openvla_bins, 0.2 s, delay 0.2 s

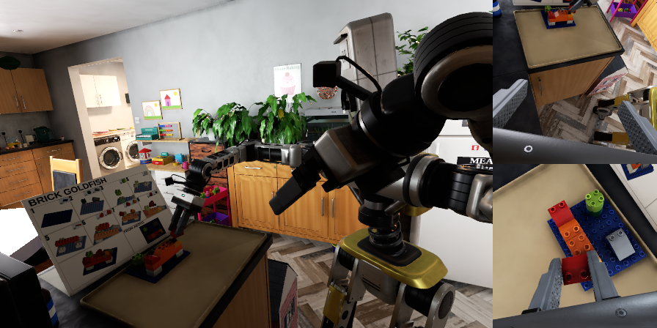R -225 207 833, -35 92 -19, -70 -13 70, 30. L 90 36 358, -35 52 78, 82 -23 52, 110. Base. Camera 1413, -7 -97 -25

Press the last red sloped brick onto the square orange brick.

120 130 121 126 107 121 0 128 128 128 128 128 128 255 128 128 128
